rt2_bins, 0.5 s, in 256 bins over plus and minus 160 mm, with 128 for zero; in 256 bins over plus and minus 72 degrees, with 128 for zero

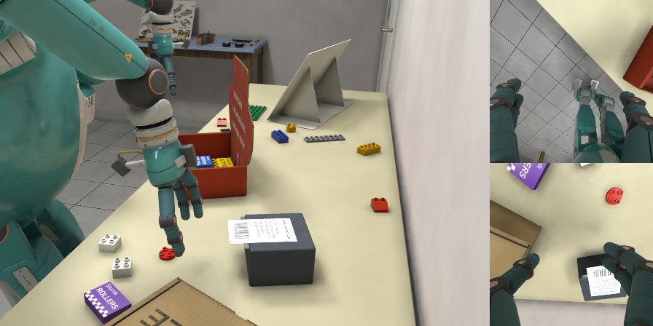R 296 -462 122, 20 -7 -98, 35 94 0, 86, tips 0 -52 146, 12 51 147, -12 51 147. L 354 257 175, 0 0 -100, 17 -99 0, 126, tips 0 75 145, 12 -74 147, -12 -74 147. Base. Camera 215 -1070 498, 26 88 -40, 96 -28 1

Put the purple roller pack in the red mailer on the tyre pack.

0 128 128 128 128 128 128 81 128 128 128 128 128 128 128 128 128 128 128 128 128 128 128 0 128 128 128 128 128 128 128 128 128 68 159 112
